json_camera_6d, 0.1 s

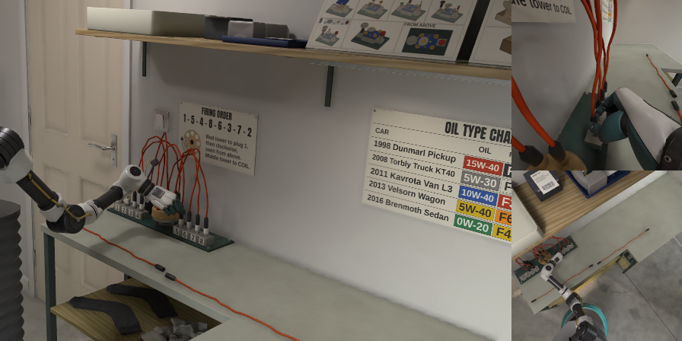R -286 155 2131, 44 67 60, 74 11 -67, 1, tips 17 37 124, 15 61 126, 7 45 62, -11 43 56, -22 42 51. Base. Camera 1595, 6 -97 -25
{"arm": {"position": [-0.286, 0.155, 2.131], "rotation": [0.515, -0.734, 0.443, 0.736, 0.114, -0.667], "gripper": 0.001, "thumb": [0.017, 0.037, 0.124], "index": [0.015, 0.061, 0.126], "middle": [0.007, 0.045, 0.062], "ring": [-0.011, 0.043, 0.056], "little": [-0.022, 0.042, 0.051]}, "base": [0.000, 0.000, 0.000]}

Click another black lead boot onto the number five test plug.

{"arm": {"position": [-0.285, 0.155, 2.131], "rotation": [0.514, -0.735, 0.442, 0.737, 0.115, -0.666], "gripper": 0.000, "thumb": [0.017, 0.036, 0.124], "index": [0.014, 0.061, 0.126], "middle": [0.007, 0.045, 0.063], "ring": [-0.011, 0.043, 0.056], "little": [-0.022, 0.042, 0.051]}, "base": [0.000, 0.000, 0.000]}
